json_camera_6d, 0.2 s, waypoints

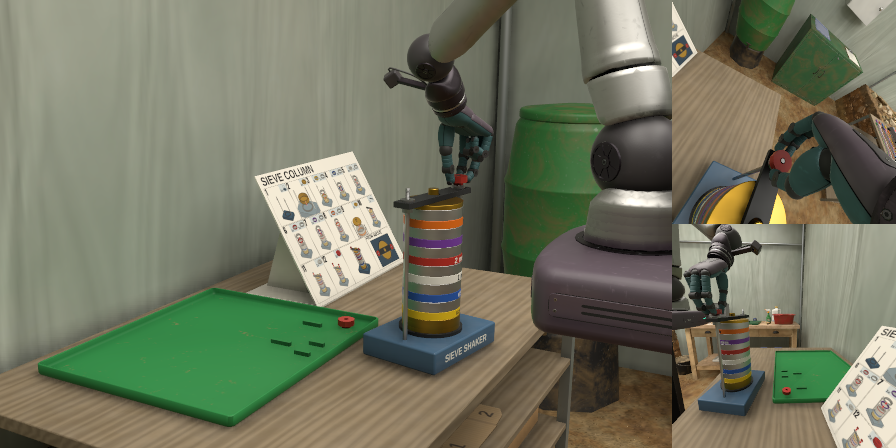R 216 -86 1453, -2 97 23, 69 -16 71, 23, tips 16 27 124, 24 64 125, 5 65 125, -10 43 56, -22 41 51. Base. Camera 551, 0 -97 -23
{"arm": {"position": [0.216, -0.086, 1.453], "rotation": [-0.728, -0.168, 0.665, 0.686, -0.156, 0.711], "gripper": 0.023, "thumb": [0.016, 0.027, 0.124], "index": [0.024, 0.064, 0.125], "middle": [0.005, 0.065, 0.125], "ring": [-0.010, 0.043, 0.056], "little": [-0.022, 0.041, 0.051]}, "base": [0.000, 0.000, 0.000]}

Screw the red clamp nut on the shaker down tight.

{"arm": {"position": [0.215, -0.085, 1.451], "rotation": [-0.185, -0.220, 0.958, 0.983, -0.041, 0.181], "gripper": 0.008, "thumb": [0.017, 0.044, 0.119], "index": [0.022, 0.056, 0.123], "middle": [0.005, 0.056, 0.122], "ring": [-0.011, 0.042, 0.056], "little": [-0.021, 0.041, 0.051]}, "base": [0.000, 0.000, 0.000]}
